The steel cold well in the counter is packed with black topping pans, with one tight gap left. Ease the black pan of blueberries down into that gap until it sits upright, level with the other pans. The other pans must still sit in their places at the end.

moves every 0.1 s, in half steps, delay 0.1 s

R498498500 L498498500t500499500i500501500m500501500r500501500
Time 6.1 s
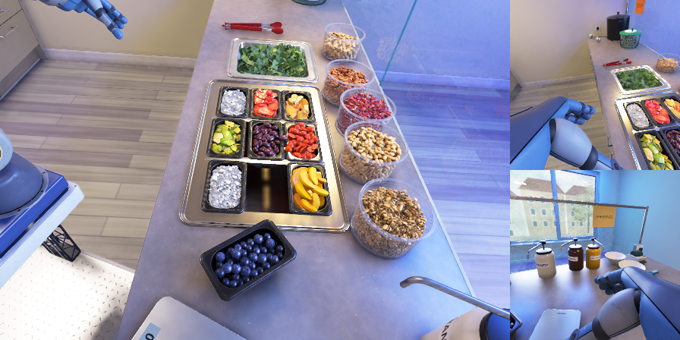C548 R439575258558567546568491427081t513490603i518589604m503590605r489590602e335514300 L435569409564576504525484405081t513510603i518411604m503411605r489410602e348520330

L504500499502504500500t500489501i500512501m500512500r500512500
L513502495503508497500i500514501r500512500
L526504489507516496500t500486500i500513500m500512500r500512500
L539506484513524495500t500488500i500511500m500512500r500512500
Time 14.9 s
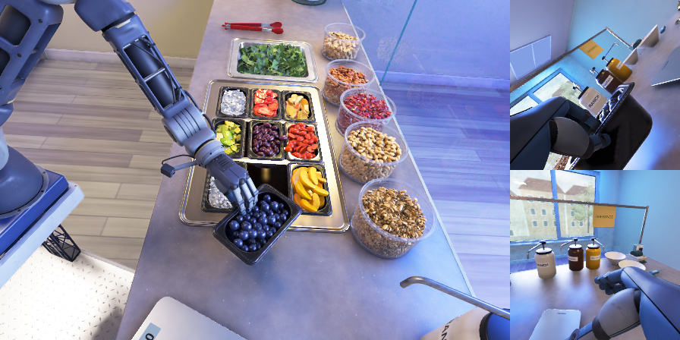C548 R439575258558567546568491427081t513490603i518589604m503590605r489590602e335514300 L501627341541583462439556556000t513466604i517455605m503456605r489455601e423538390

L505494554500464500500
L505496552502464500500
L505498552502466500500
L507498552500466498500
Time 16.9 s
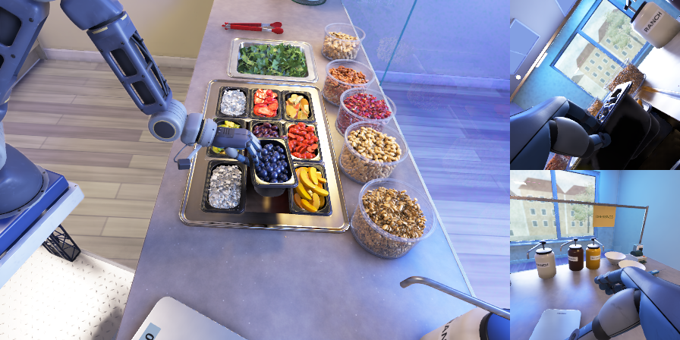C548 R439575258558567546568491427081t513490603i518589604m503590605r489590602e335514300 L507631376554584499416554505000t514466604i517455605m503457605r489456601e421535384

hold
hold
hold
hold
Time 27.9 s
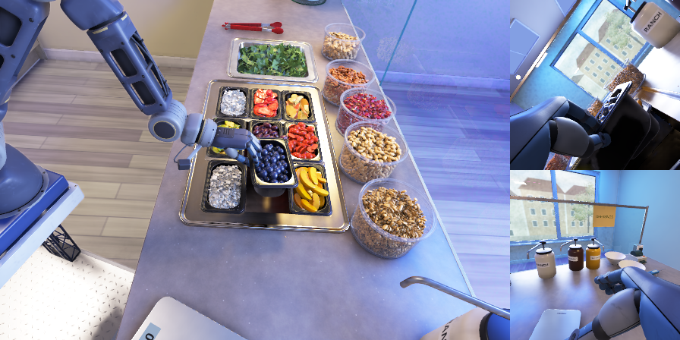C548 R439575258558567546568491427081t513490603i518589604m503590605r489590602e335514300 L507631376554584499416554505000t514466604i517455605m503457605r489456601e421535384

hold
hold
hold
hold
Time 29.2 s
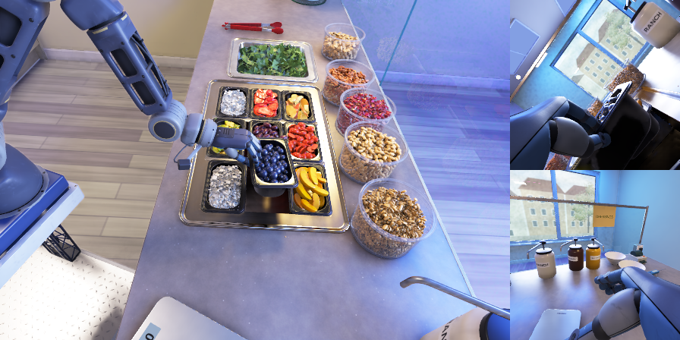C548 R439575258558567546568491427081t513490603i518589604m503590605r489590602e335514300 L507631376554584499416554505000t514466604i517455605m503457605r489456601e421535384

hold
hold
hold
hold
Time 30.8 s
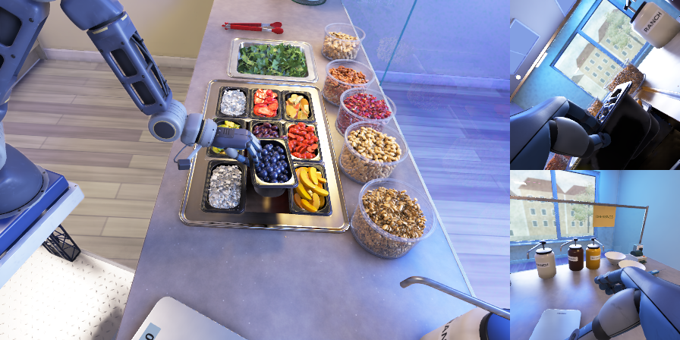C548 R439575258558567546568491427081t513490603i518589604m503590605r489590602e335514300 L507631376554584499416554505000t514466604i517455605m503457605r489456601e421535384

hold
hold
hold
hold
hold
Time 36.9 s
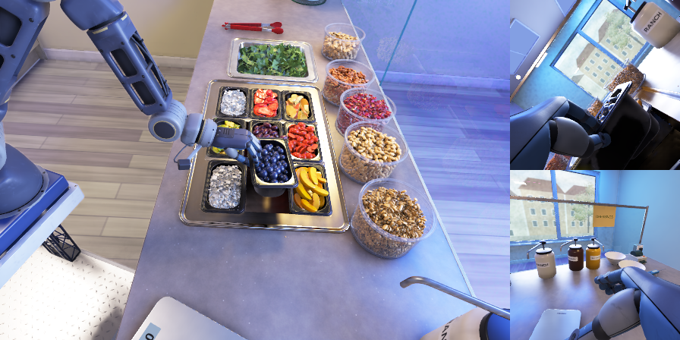C548 R439575258558567546568491427081t513490603i518589604m503590605r489590602e335514300 L507631376554584499416554505000t514466604i517455605m503457605r489456601e421535384

L498506499501502498500e505510513
L498518499503506495500e513518519
L496524499505510497500
L495524497506514499500
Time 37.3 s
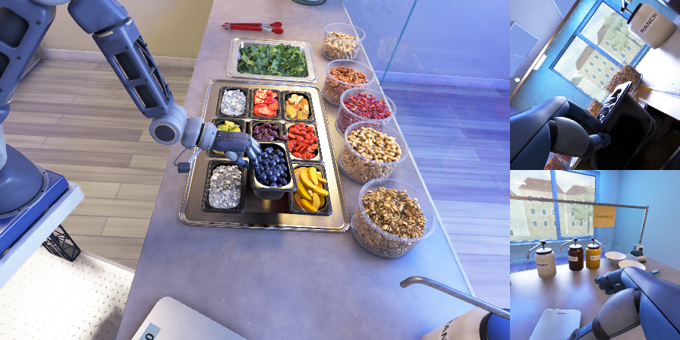C548 R439575258558567546568491427081t513490603i518589604m503590605r489590602e335514300 L507634376555583498417555508000t514466604i517455605m503457605r489456601e423537386

L495524497505512503500
L498522499504510509500
L498516500503506514500
L498510500501502514500
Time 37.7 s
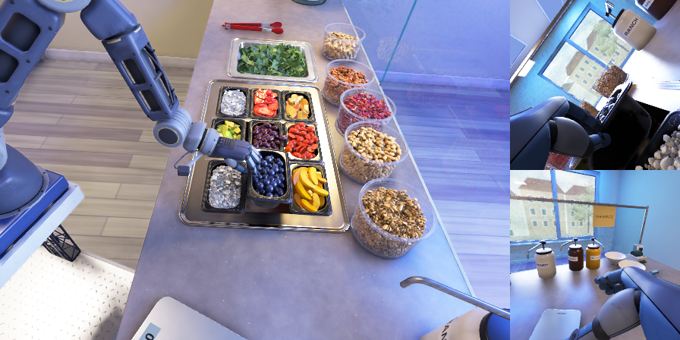C548 R439575258558567546568491427081t513490603i518589604m503590605r489590602e335514300 L507640375550586497415550517000t514466604i517455605m503457605r489456601e426540389

L498508500499500513500
L500508500501498512500
L498508500500498510500
L498510499500500508500
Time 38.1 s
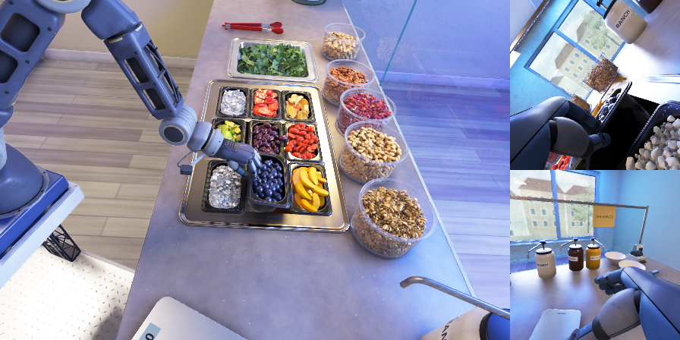C548 R439575258558567546568491427081t513490603i518589604m503590605r489590602e335514300 L506643375541591497410541517000t514466604i517455605m503457605r489456601e426540388

L498512500500500506500
L498512500501500504500
L498508500500500502500
L500506500
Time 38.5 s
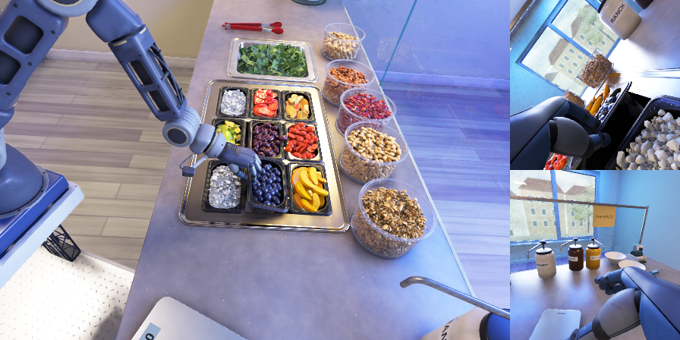C548 R439575258558567546568491427081t513490603i518589604m503590605r489590602e335514300 L506647375536593498408536517000t514466604i517455605m503457605r489456601e427541388

hold
hold
hold
hold
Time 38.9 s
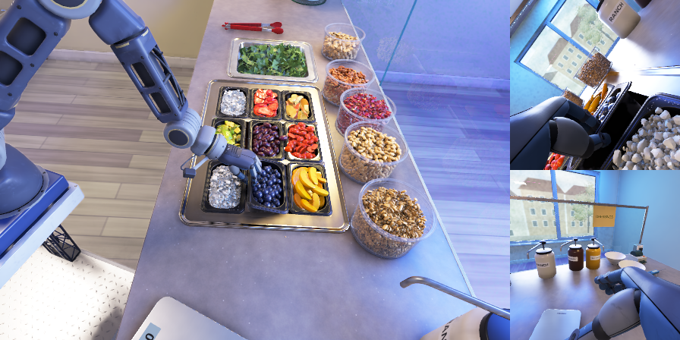C548 R439575258558567546568491427081t513490603i518589604m503590605r489590602e335514300 L507648375536593497408536517000t514466604i517455605m503457605r489456601e428542388

hold
L496494501
hold
hold
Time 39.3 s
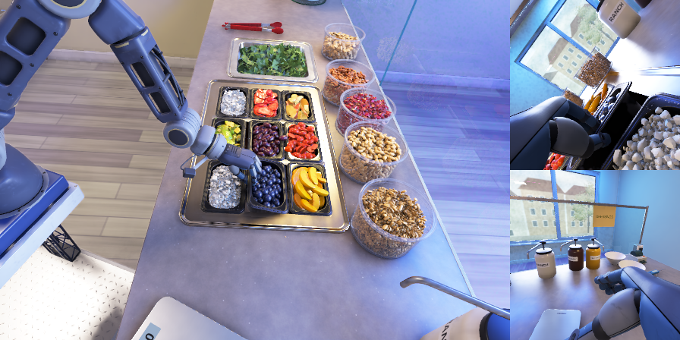C548 R439575258558567546568491427081t513490603i518589604m503590605r489590602e335514300 L507648375536593497408536517000t514466604i517455605m503457605r489456601e428542388

hold
hold
hold
hold
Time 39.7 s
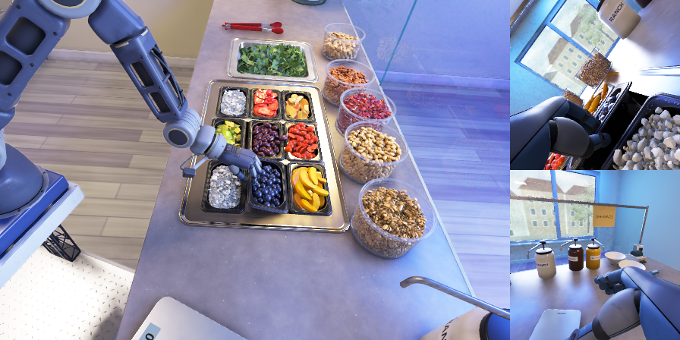C548 R439575258558567546568491427081t513490603i518589604m503590605r489590602e335514300 L506648375536593497408536517000t514466604i517455605m503457605r489456601e428542388

hold
hold
hold
hold
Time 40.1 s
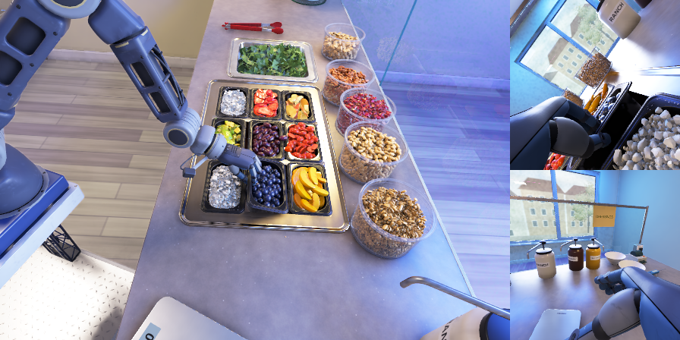C548 R439575258558567546568491427081t513490603i518589604m503590605r489590602e335514300 L506648375536593497408536517000t514466604i517455605m503457605r489456601e428542388

hold
hold
hold
hold
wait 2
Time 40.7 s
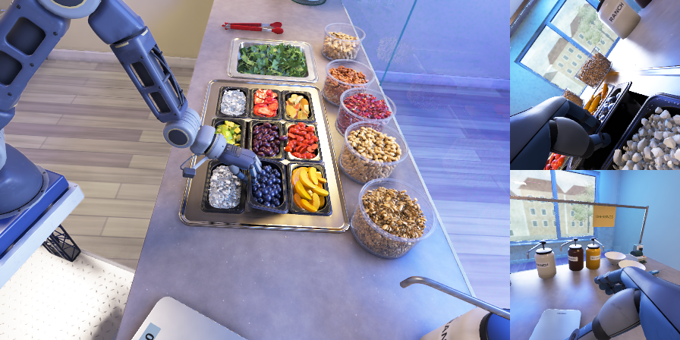C548 R439575258558567546568491427081t513490603i518589604m503590605r489590602e335514300 L506648375536593497408536517000t514466604i517455605m503457605r489456601e428542388

hold
hold
L498496500500500500500t503473485i499518491
L498494500t501482491i500512495m500504497r500499500
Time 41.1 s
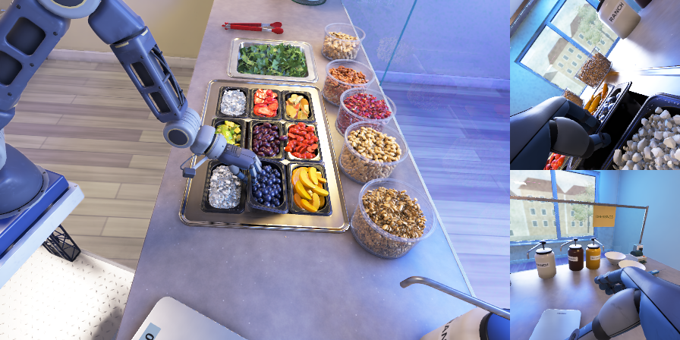C548 R439575258558567546568491427081t513490603i518589604m503590605r489590602e335514300 L506648375536593497408536517000t514466604i517455605m503457605r489456601e428542388

L498492500t499498498i500500498m500495499r500494501
L496492501t498508500i500493499m500490500r500492501
L494494500t498509501i499492500m500490500r500492501
L492494500t498510501i499492500
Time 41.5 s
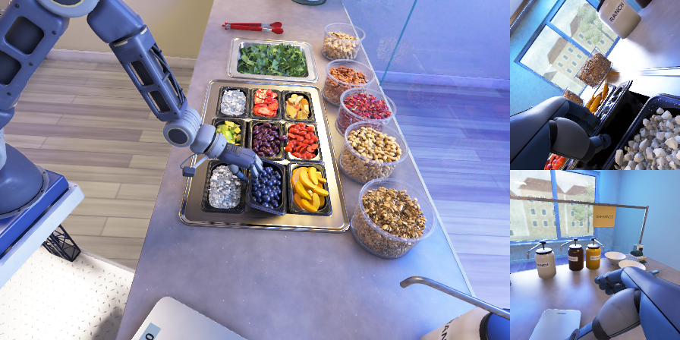C548 R439575258558567546568491427081t513490603i518589604m503590605r489590602e335514300 L506647375536593497408536517007t513470604i518451605m503450605r489449602e428542388

L488494501i500496500m500497500
L486494501t500502500i500499500m500500501
L484490500t500499500i500501500m500501500
L482482500500500498500
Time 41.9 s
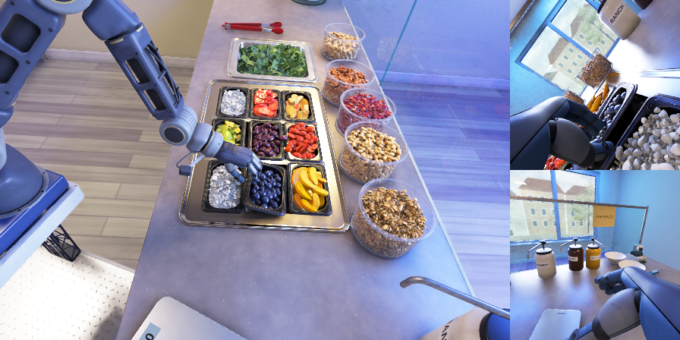C548 R439575258558567546568491427081t513490603i518589604m503590605r489590602e335514300 L504646376536593497408536517019t512477604i518445605m503445605r489446602e426540388

L477470500499502496500
L471458501498502492500
L468444502497500488500
L465438500497500486500
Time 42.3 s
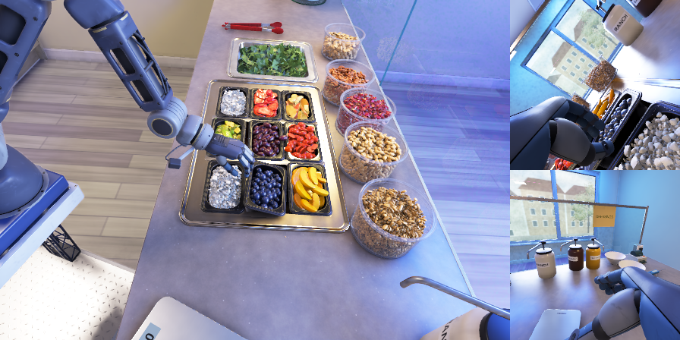C548 R439575258558567546568491427081t513490603i518589604m503590605r489590602e335514300 L499639376540592496410540517017t512476604i517446605m503446605r489446602e421536387

L465436500499500486500
L469440501499500486500
L475454500497502488500
L484470500498502492500
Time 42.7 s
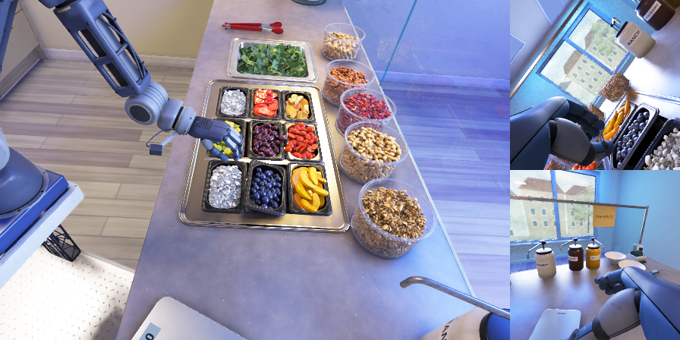C548 R439575258558567546568491427081t513490603i518589604m503590605r489590602e335514300 L493627376548587495414548517017t512475604i517446605m503446605r489446603e410527385

L492484502499500496500
L496494501
hold
hold
L504508501
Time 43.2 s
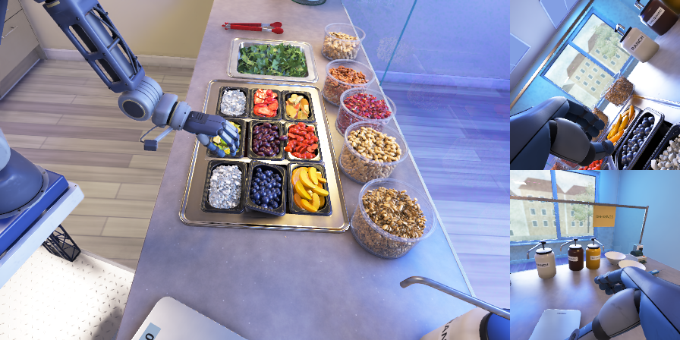C548 R439575258558567546568491427081t513490603i518589604m503590605r489590602e335514300 L491623376551586494416552517017t512475604i517446605m503446605r489446603e407525384

L515518500499500502500
L525530500498500507500
L532538502497500513500
L532542502494500518500
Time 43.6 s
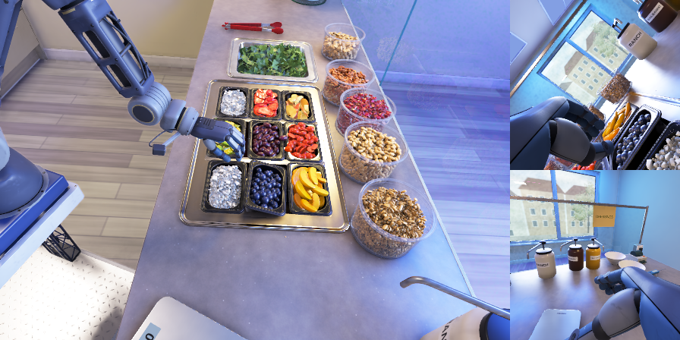C548 R439575258558567546568491427081t513490603i518589604m503590605r489590602e335514300 L496628376548587493414548516017t512475604i517446605m503446605r489446603e411528386

L529542501493500520500
L525540502494500518500
L521538501497500513500
L515534500498500509500
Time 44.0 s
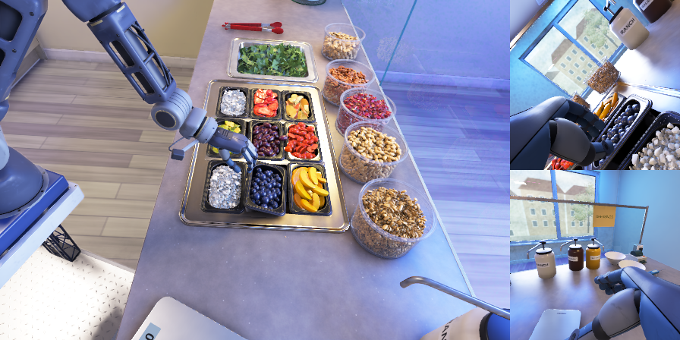C548 R439575258558567546568491427081t513490603i518589604m503590605r489590602e335514300 L501637376536592489409538514017t512475604i517446605m503446605r489446603e418535390

L508528500
L504522499
L502520500
L502516501
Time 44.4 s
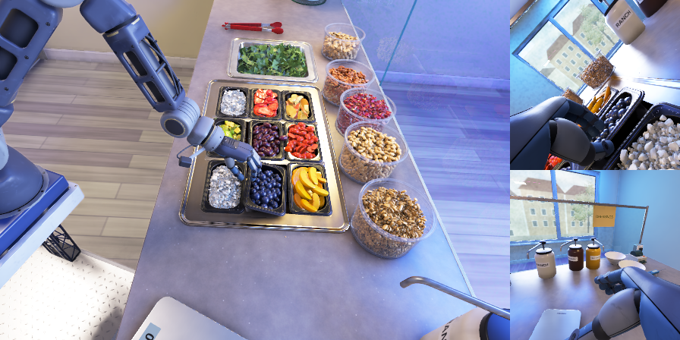C548 R439575258558567546568491427081t513490603i518589604m503590605r489590602e335514300 L504644376533594488407534514017t512475604i517446605m503446605r489446602e423540391

L504512499
L504508499
L504504499
L504500499
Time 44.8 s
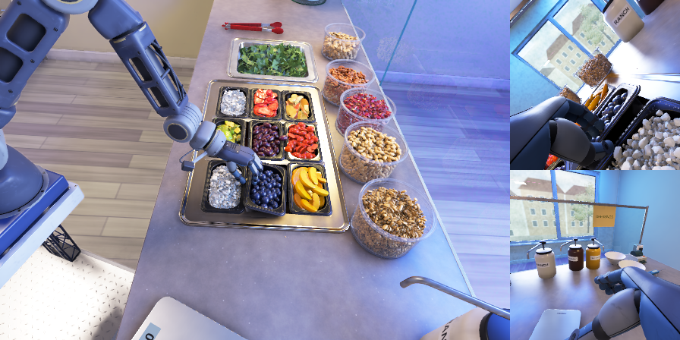C548 R439575258558567546568491427081t513490603i518589604m503590605r489590602e335514300 L505647376533594488407534514017t512475604i517446605m503446605r489446603e426542392

L504498499
L502498500
hold
hold
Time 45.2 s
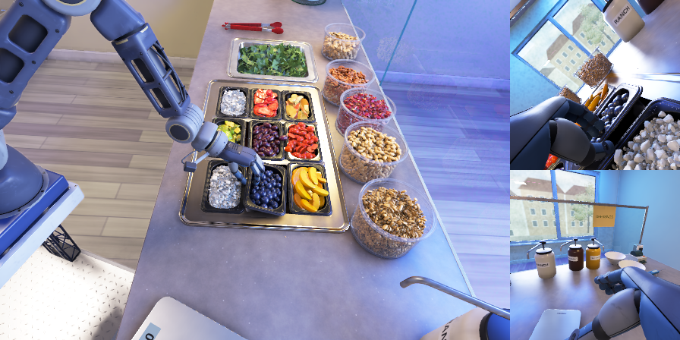C548 R439575258558567546568491427081t513490603i518589604m503590605r489590602e335514300 L506648376533594488407534514017t512476604i517446605m503446605r489446603e427543392

L498498500t501498500
hold
Lt501499500i500503500m500505500r500506500
hold
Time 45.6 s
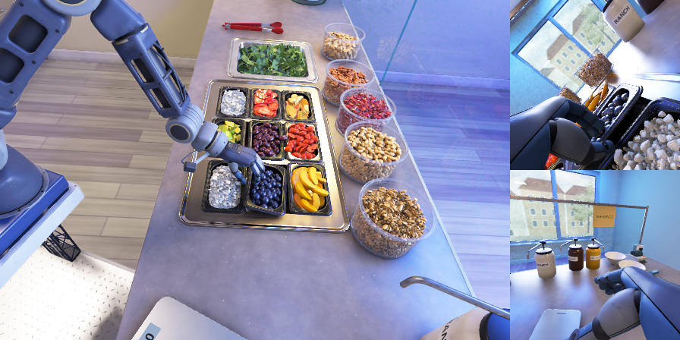C548 R439575258558567546568491427081t513490603i518589604m503590605r489590602e335514300 L506648376533594488407534514017t513476605i517446605m503447605r489446603e427543392

L498500500t500500499i500504500m500505500r500506500
Lt500500499i500504500m500505500r500506499
Lt499500500i500504500m500505500r500506500
Lt500501500i500504500m500505500r500505500
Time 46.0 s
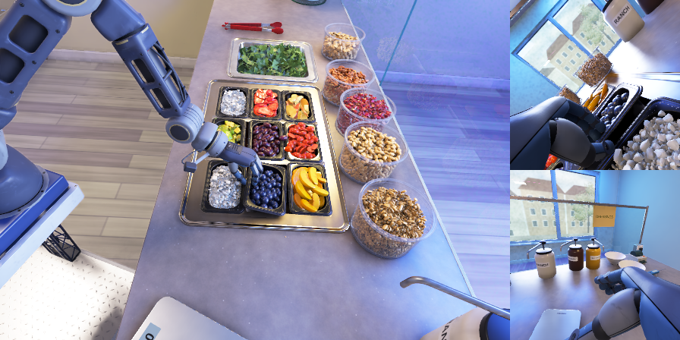C548 R439575258558567546568491427081t513490603i518589604m503590605r489590602e335514300 L506648376533594488407534514012t513476604i517451605m503453605r489454602e427543392

Li500504500m500504500
Li500504500m500500499
Li500504500m500500499
Lt500496499i500501499m500503499r500502499
